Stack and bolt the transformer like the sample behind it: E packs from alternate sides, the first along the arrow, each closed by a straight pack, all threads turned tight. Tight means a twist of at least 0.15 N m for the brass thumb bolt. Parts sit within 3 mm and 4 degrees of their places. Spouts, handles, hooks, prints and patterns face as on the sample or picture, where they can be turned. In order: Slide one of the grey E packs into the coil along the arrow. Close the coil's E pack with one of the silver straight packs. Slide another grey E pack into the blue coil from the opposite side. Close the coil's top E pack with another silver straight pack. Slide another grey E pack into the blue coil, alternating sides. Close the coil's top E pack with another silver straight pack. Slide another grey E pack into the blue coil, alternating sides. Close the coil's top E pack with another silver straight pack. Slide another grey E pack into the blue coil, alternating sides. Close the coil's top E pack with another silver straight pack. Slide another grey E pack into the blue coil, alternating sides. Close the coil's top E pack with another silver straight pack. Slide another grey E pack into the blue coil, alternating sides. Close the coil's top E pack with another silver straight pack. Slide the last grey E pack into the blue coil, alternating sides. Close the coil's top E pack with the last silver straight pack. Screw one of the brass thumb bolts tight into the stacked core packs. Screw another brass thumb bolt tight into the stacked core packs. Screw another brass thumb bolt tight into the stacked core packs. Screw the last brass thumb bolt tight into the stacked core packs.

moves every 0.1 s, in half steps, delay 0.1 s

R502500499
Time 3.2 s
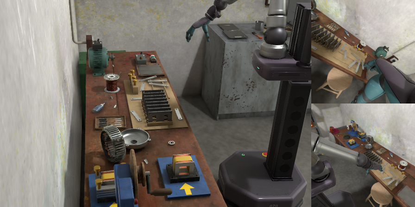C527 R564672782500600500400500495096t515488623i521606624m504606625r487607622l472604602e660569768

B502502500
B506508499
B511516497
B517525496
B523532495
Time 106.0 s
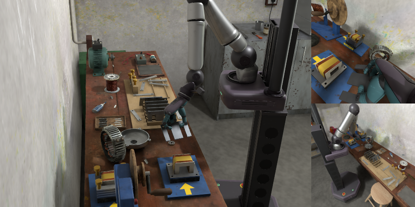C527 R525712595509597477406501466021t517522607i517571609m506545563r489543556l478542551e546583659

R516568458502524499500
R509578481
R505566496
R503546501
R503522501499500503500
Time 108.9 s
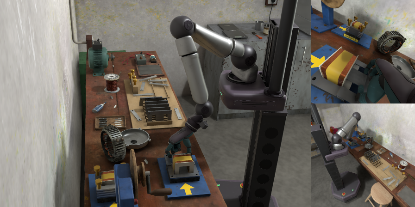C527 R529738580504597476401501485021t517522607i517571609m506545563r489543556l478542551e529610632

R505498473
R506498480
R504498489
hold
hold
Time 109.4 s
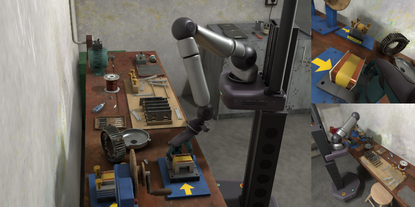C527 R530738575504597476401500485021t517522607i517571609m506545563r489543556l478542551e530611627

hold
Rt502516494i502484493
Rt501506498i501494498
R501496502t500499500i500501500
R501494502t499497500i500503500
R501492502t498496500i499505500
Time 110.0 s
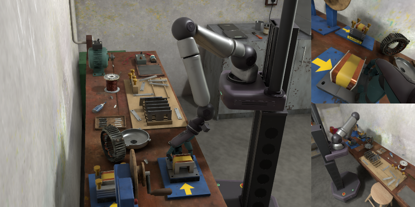C527 R530738574504597476401500485021t518522607i517572609m506545563r489543556l478542551e530611627

R503492501t499497500m500499503r500499502l500499501
R502488504502500499500i500502499m500500506r500499504l501497503
R502484508504500500500t500500499i500500499m500499507l501498506
R500486529515500504500m500500506r500499506l501500504
R496496548525500506500m500500505l501500503e517478490
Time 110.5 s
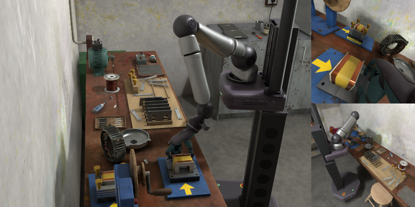C527 R529736575504597478401501485026t516519607i517576608m506544570r490542560l478539555e532608628

R494510558529500506500r500499504l500500502
R493520556529500506500m500500502
R497524537524500504500r500500502l500500502
R501522517515500504500
R504514498507500501500
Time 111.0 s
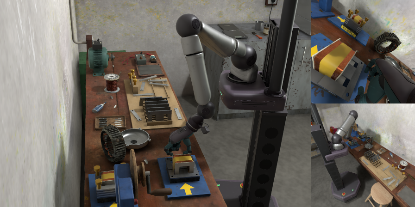C527 R528739586500600498401499485026t516519606i517576608m506544574r490540566l478540558e535606624

R504506489
R505500478
R506498466
R507498462
R507498462
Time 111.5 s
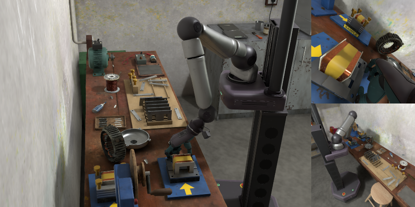C527 R528740582499600500401499485026t516519606i517576608m506544574r490541566l478540559e535608620

R506498471
R504498480
hold
R502498499
R502494508
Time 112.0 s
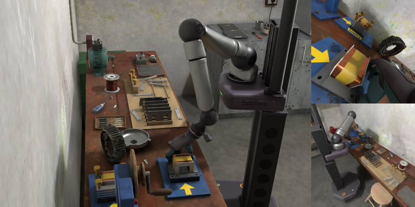C527 R529740577499600500401499485026t516519606i517576608m506544574r490541566l478540559e537609616

R500486515
R499464518
R499440516
R501412511
R501396506
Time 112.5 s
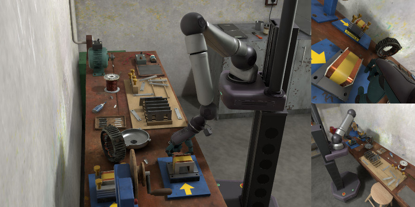C527 R529733579499600500401499485026t516519606i517576608m506544574r490541566l478540559e539604620

R503404503
R503426503
R503458501
hold
hold
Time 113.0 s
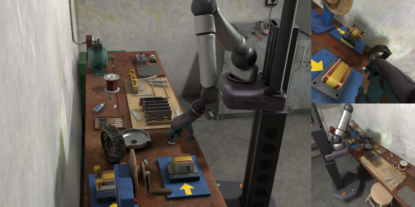C527 R529717579499600500401499485026t516519606i517576608m506544574r490541566l478540559e549588628

R501498502
hold
R500498504t500505500i500495500
R499498518501500502500
R499500536501502502500i500495500
R496500568503506503500i501496500e497492528
R494500597504510505500t501500500
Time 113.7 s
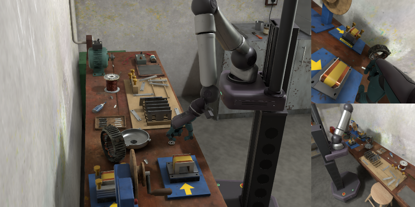C527 R529716582499600500401499485019t516523606i517571608m506544574r490541566l478540559e549587629

R491498623506514508500t501502500i500498500
R490498637506520508500t500500499i500498499
R489500644506526508500t500507498i501492497m500500498r500500498l501500499
R490500646506532508500t500502499i500497499m501500500r501500500l501499500
R490500646506538508500t501507498i501495498m500500498r500500498l501500499
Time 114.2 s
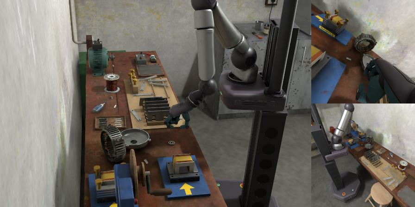C527 R526716608494600505400494497014t517526605i518565607m506544573r490541566l478540559e549583639

R488500646504546509500t500498502i499504502m500500502r500500501l500500501
R489500648502558510500t500498502e483504545
R488498651500566509500
R489496653497576508500i500502500
R487498653495582504500t500499500
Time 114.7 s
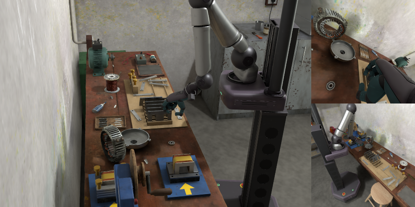C527 R522717641491599510407488534013t517527607i517567608m506543575r490541566l478539559e547583649

R487500653493588503500
R485502654492590502500
R486502656492590502500
R485502659491586500500e507502567
R485500659491580500500e507504572
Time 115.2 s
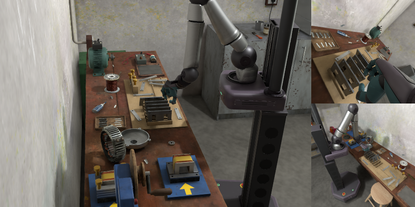C527 R518717675495599509449490585014t517526607i517568607m506543575r490541566l478539559e548582662

R485500659492572497500e506510574
R487498658492562497500
R487498658495552498500
R487498658497538499500
R486500656497528499500
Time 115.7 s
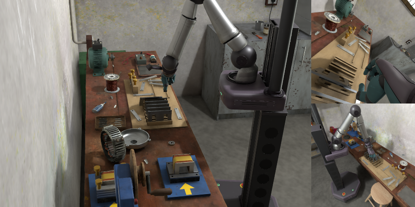C527 R515717711500600504500496600014t517526607i517568607m506543575r490541566l478539559e549584678

R486500656499516498500
R488500655500510500500
R489498653
R488498651503500501500
R488498651
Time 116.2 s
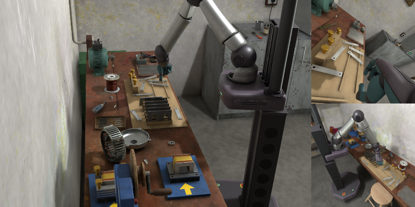C527 R511718745502600502514498599014t517526607i517568607m506543575r490541566l478539559e550591695

R487506649503502501500
R489530635503508501500
R490560612503512501500
R493586571503512501500
R496594535503510501500
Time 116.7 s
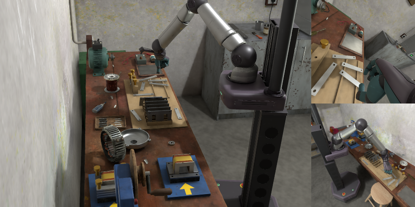C527 R508722777502600503518497598014t517526607i517568607m506543575r490541566l478539559e551605711

R500580509
R502556499
R501528497
hold
hold
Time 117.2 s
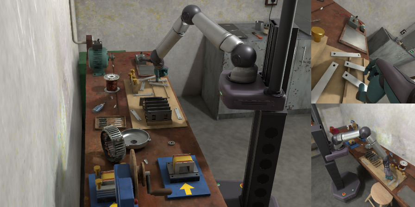C527 R507738782502600504522496597014t517526607i517568607m506543575r490541566l478539559e546619716

hold
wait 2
R502498495
hold
R502498495
hold
